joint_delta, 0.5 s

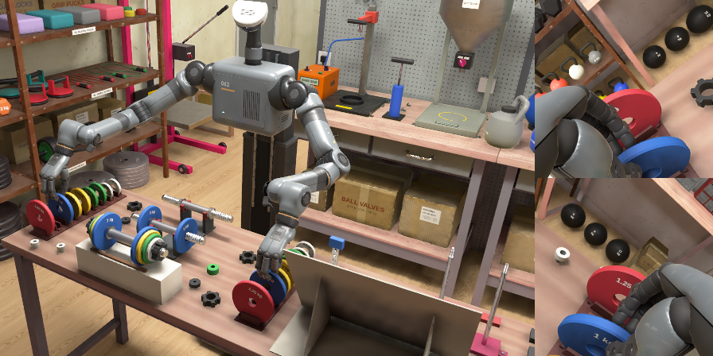R joints 27 48 -20 84 43 -62 17, 671 -383 118, -2 -1 -100, 100 2 -2, 18, tips 17 30 124, 25 64 125, 6 64 125, -13 40 66. L joints 22 46 -9 83 43 -64 10, 653 436 118, 0 -1 -100, -100 -2 0, 17, tips 17 -30 124, 25 -64 125, 6 -63 125, -13 -40 66. Torso joints 675. Base. Camera 1702 997 972, -79 -44 -43, -50 86 5

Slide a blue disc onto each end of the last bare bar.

R496495496494495510499499t500501500i500498500m500498500r500500500 L499495496491496511497499t500498500i500501500m500502500r500500500 B500500500
